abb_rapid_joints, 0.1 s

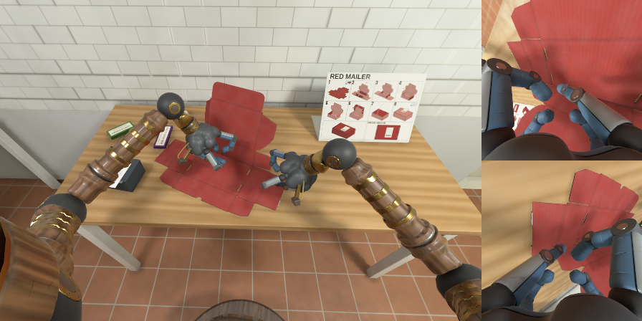R joints 55 46 -86 124 57 -83 19, 594 -30 74, 22 50 -84, 71 51 49, 15, tips 0 0 179, 35 0 132, 0 34 132, -34 0 132. L joints 59 52 -76 108 78 -90 -24, 648 178 84, 4 -51 -86, -41 78 -48, 15, tips 0 0 179, 34 0 132, -1 -34 132, -34 0 132. Torso joints 267. Base. Camera 112 13 728, 64 11 -76, 17 -99 0
T_ROB_R: MoveAbsJ [54.6,46.1,-85.6,123.9,57.0,-82.6,19.1], vmax, fine, tool0;
T_ROB_R: g_MoveTo 15.2;
T_ROB_R: Set_thumb [0.0,-0.4,179.1];
T_ROB_R: Set_index [34.5,-0.1,132.3];
T_ROB_R: Set_middle [0.2,34.4,132.0];
T_ROB_R: Set_ring [-34.2,0.1,132.2];
T_ROB_L: MoveAbsJ [59.3,51.9,-75.8,108.0,77.6,-90.2,-24.1], vmax, fine, tool0;
T_ROB_L: g_MoveTo 14.9;
T_ROB_L: Set_thumb [0.0,0.2,178.7];
T_ROB_L: Set_index [34.5,-0.5,131.7];
T_ROB_L: Set_middle [-0.5,-34.2,132.5];
T_ROB_L: Set_ring [-34.5,-0.3,132.2];
Set_torso [266.8];
Set_base [0.0,0.0,0.0];

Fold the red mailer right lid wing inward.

T_ROB_R: MoveAbsJ [45.0,43.9,-82.2,122.6,50.4,-90.1,39.3], vmax, fine, tool0;
T_ROB_R: g_MoveTo 15.4;
T_ROB_R: Set_thumb [0.0,-0.7,179.5];
T_ROB_R: Set_index [34.6,0.0,132.2];
T_ROB_R: Set_middle [0.1,33.9,132.2];
T_ROB_R: Set_ring [-34.3,0.0,132.3];
T_ROB_L: MoveAbsJ [58.7,54.5,-75.0,101.3,82.0,-95.5,-23.9], vmax, fine, tool0;
T_ROB_L: g_MoveTo 15.4;
T_ROB_L: Set_thumb [0.0,0.9,179.4];
T_ROB_L: Set_index [34.8,-0.5,132.0];
T_ROB_L: Set_middle [-0.6,-34.4,132.7];
T_ROB_L: Set_ring [-34.4,-0.3,132.0];
Set_base [-0.1,-0.1,0.0];
